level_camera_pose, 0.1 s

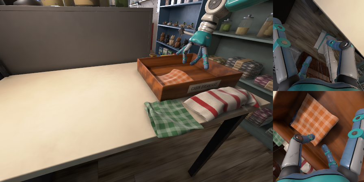R 243 180 486, -28 96 -9, 92 29 27, 30, tips 0 -22 123, 96 0 108, 0 22 123, -96 0 108. L -440 127 -67, 1 100 1, -22 -1 98, 58, tips 0 35 123, 97 0 108, 0 -36 123, -96 0 108. Base. Head -31 35. Camera 287, 0 58 81, 100 0 0
R561545372472596491592529527030t500500500i500500500m500500500r500500500 L390532233501600501478499598058t500500500i500500500m500500500r500500500 B500500500 E500500

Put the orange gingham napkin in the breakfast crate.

R560544371472596493593528522039t500492500m500508500 Li499500500r501500500
